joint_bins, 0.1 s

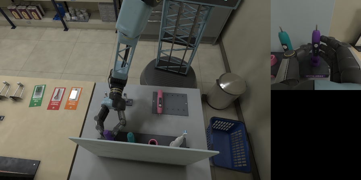R joints 13 78 -13 96 -28 -85 105, 882 -181 130, 98 21 -8, 21 -98 -1, 19, tips 0 -22 175, 30 20 178, 0 20 178, -30 20 178. Torso joints 690. Camera 1021 13 803, -48 -19 -85, -32 95 -3

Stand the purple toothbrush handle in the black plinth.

128 129 128 128 128 128 128 7 128 125 129 128 130 128 128 130 129 128 130 128 128
